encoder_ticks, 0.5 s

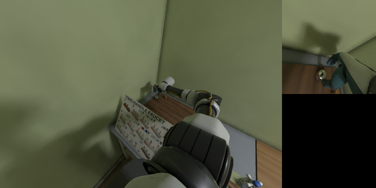R joints -12 70 79 58 -39 24, 387 -675 82, 0 0 -100, 90 -45 0, 50, tips 15 15 124, 24 79 125, 6 79 125, -10 40 66, -22 40 59. Torso joints 440. Base. Head -48 42. Camera 47 -69 689, 50 -55 -67, -74 -67 0
1908,2847,2941,2707,1608,2320,50,15,15,124,24,79,125,6,79,125,-10,40,66,-22,40,59,440,0,0,2048,1502,2526

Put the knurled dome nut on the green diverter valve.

1918,2800,2939,2586,1580,2448,50,15,14,124,24,79,125,6,79,125,-10,40,66,-21,39,59,440,0,0,2048,1504,2526
